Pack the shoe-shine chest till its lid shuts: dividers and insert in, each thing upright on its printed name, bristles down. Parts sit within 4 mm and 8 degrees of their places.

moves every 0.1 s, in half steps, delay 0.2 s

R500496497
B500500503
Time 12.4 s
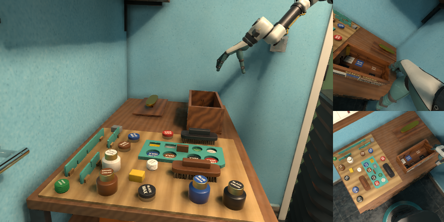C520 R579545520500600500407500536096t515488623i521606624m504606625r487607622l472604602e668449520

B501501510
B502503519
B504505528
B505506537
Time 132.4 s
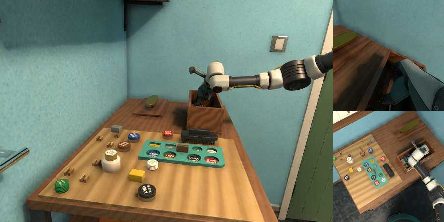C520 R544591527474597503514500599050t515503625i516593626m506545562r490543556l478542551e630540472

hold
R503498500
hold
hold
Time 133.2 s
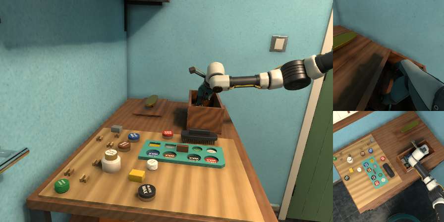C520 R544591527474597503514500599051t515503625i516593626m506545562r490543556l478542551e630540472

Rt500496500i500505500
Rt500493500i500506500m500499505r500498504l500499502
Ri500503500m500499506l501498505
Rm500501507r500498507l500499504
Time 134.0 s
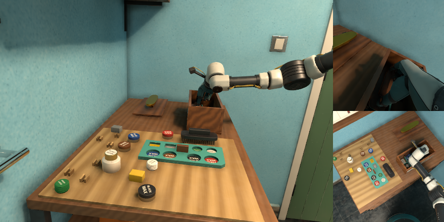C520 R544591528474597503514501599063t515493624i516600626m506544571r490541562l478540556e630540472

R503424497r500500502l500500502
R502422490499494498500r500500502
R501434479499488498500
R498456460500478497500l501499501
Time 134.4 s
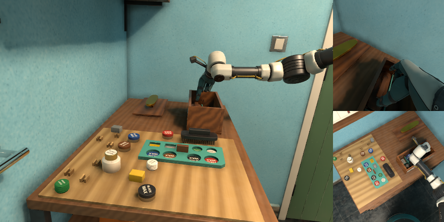C520 R544577527474597503513500599063t515493624i515600626m506544574r490541565l478540558e632535478

R496482444501468494500
R495494437499464493500
R494494435498464494500
R494494435499464496500
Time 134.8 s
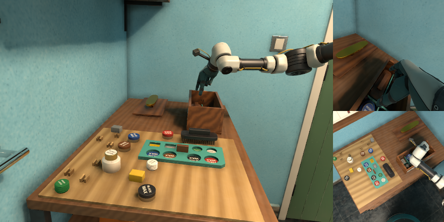C520 R543570518477597499494500600063t515493624i515600626m506544574r490541566l479539560e637528485

R494494435502462496500
R495496437501462494500
R493494438501464494500
R492494437502464496500
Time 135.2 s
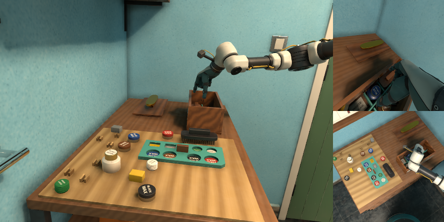C520 R541570504482598494467500594063t515493624i515600626m506544574r490541566l479539560e640524489

R493496434502464496500
R493496434503464495500
R492494437505464496500
R492494437505464496500
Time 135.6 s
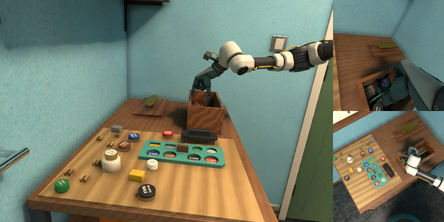C520 R540570490488599491443501582063t515493624i515600626m506544574r490541566l479539560e641525488

R493494434503464497500
R494496435503464497500
R494496435505464496500
R494496435505464496500
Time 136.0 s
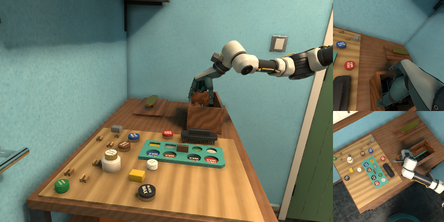C520 R538569477493599492423500564063t515493624i515600626m506544574r490541566l479539560e640532484

R493496434504464499500
R493496434504464499500
R494496435506464498500
R494498435506464498500
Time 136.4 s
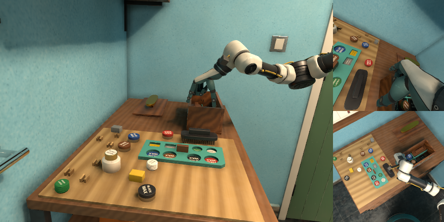C520 R537569463498600495409500541063t515493624i515600626m506544574r490541566l479539560e637540477

R493506438504466499500
R496528451503474500500
R499546467503484500500
R500544482503492500500
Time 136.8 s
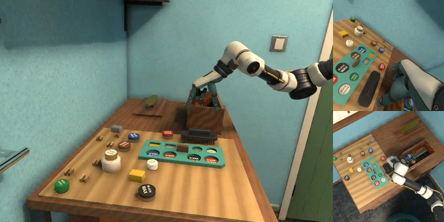C520 R535571450500600498401500516063t515493624i515600626m506544574r490541566l479539560e634548467

R499532493501496502500
R502516499
hold
hold
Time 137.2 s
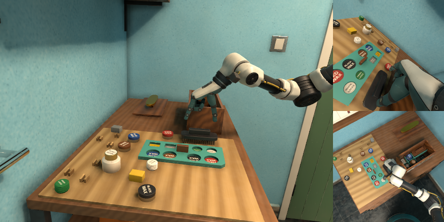C520 R535580447500600500400500510063t515493624i515600626m506544574r490541566l479539560e635553461

hold
R503512497
R503526497502500499500
R502536499
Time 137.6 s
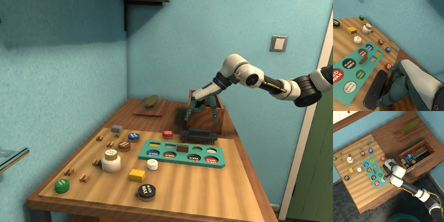C520 R535580447499600499401500510063t515493624i515600626m506544574r490541566l479539560e635553461

R502538499502502499500
R504534499
R502522499
R502510499
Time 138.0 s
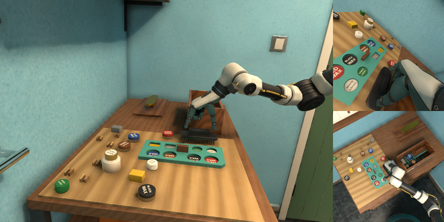C520 R535589447501600500401501511063t515493624i515600626m506544574r490541566l479539560e637556458

hold
hold
hold
Rt499505500i500498500
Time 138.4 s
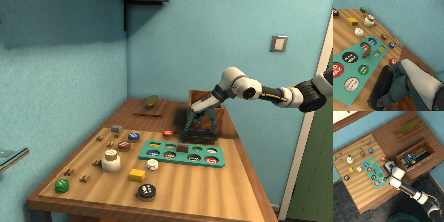C520 R535592447501600500401501511063t515493624i515600626m506544574r490541566l479539560e637557457

hold
Rt499505500i500497500
Rt500504500i500497500
Rt500505500i500497500
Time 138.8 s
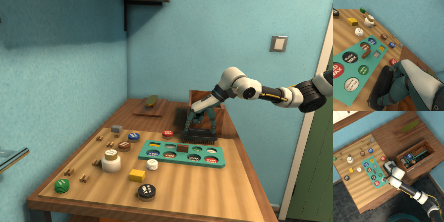C520 R535591447501600500401501511058t515498624i515597626m506544574r490541566l479539560e637557457

Ri500497500
Rt500499500i500497500
Rt500504500
Rt501511500i501491501m500500497r500500498l500501498
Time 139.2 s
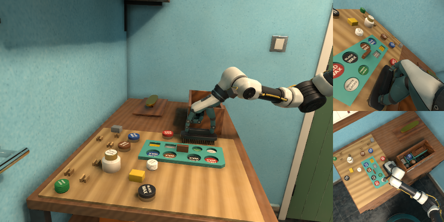C520 R535592447501600500401501511052t515501624i515594626m506544574r490541566l479539560e637557457

Rt501519500i501485501r500500497l501500497
R502486499i501483501m500500497l501500497
R502470499t500519500i500481501m500500497r500500497l501500497
R502448499m500500497r500500497
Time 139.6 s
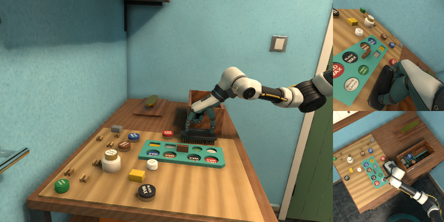C520 R535591447501600500401501511050t515503624i515593626m506544571r490541564l479539557e637557457

R502428499i501481500m500500497l500500498
R502412499m500500497r500500497l500500498
R500404497
R500410497i501482500m500500497r500501497l500501498
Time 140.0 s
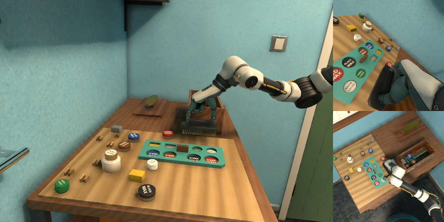C520 R535580447501600500401501511050t515503625i515593626m506544568r490540560l479539554e636554460

R502422499
R502440499m500500497
R502454499m500501498r499501499l500501499
R502472499
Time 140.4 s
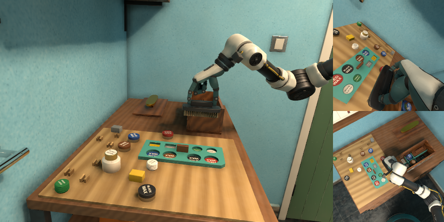C520 R535562447501600500401501511050t515503625i515593626m506544564r490541557l479540552e630548464

R503486497
Rr500501499l500501499
hold
R502496499
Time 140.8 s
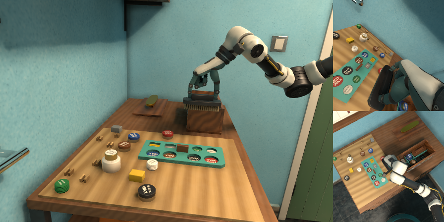C520 R535558447501600500401501511050t515503625i515593625m506545563r490542557l478541551e628545465

B500498498
B501491493
B502482487
B503472480
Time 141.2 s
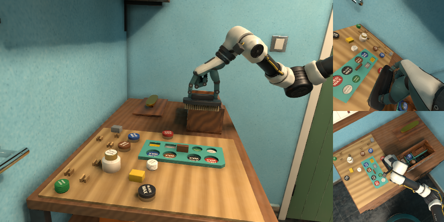C520 R535558448501600501401501511050t515503625i515593625m506545563r490543556l478542551e628545465

B503464474
B504458469
B504455466
B504452464
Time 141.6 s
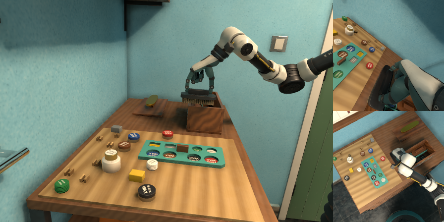C520 R534558471501600500402501518050t515503625i515593625m506545563r490543556l478542551e629545479

Rt502519500 B504452464
B504454466
B504457468
B503464473
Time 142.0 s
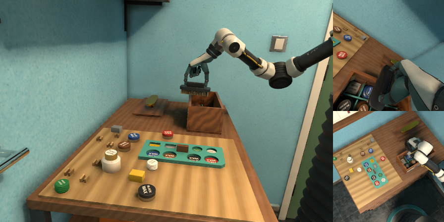C520 R537558506501600500404501529050t515503625i515593625m506545563r490543556l478542551e631545504

B502471478
B502480485
B501490493
hold
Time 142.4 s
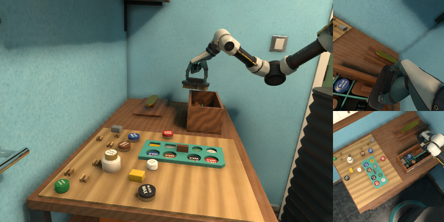C520 R541558532501600500407501536050t516503625i515593625m506545563r490543556l478542551e635545523

hold
hold
hold
R501496504
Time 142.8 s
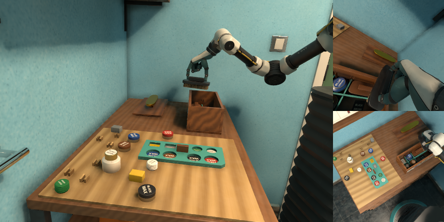C520 R541557533501600500407501536050t516503625i515593625m506545563r490543556l478542551e636546526

R500476500
R502454496
R503434495
R502420496
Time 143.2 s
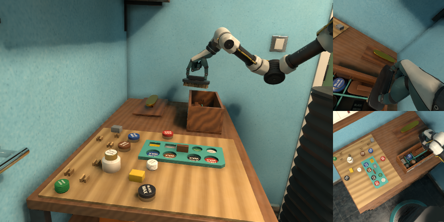C520 R541555534501600500407501536050t516503625i515593625m506545563r490543556l478542551e635545526

R502414496500496500500
R503414497500492500500
R507414496500484500500
R511414494500476500500
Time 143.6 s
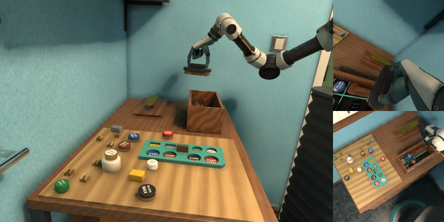C520 R541539533501600500406501535050t516503625i515593625m506545563r490543556l478542551e629539528

R512426493500468500500
R515444493500464500500t500519499
R515462493500464500500
R515472493498464501500
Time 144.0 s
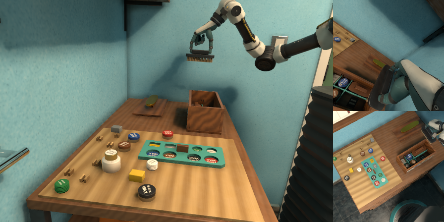C520 R543523532501600501401501516050t516503625i515593625m506545563r490543556l478542551e625529532

R512480493498464501500
R512486493498464501500
R514490491498464501500
R515494493500464500500
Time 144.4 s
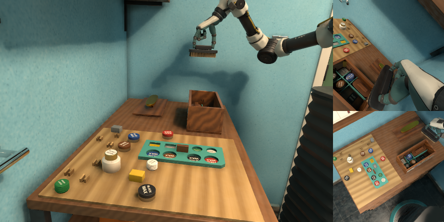C520 R546518531501600500401501488050t515503624i515593625m506545563r490543556l478542551e630521539

R515498493500462500500
R512498493500462500500
R513498494500464500500
R514498491498464501500
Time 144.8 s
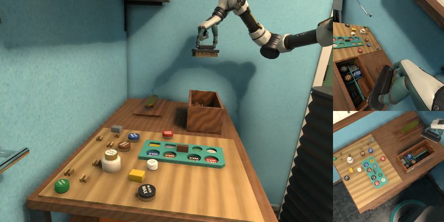C520 R549518530501600501408501461050t515503624i515593625m506545563r490543556l478542551e635515544

R515500493500464500500
R515500493500464500500
R514500491499464498500
R512498493499464498500
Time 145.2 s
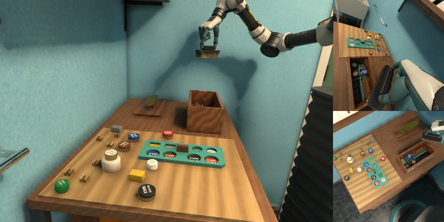C520 R552519529500600501422501437050t515503624i515593625m506545563r490543556l478542551e636513545

R514502491500462500500
R515508493500464500500
R515516493500464500500
R515522493500464500500
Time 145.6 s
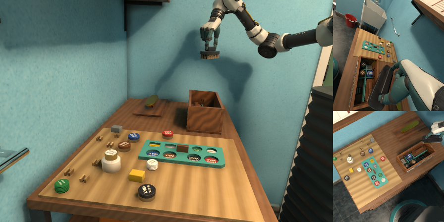C520 R554520528500600500442501418050t515503624i515593625m506545563r490543556l478542551e632515542

R515536493500464500500
R515550493500464500500
R513560494500470500500
R511566494500476500500
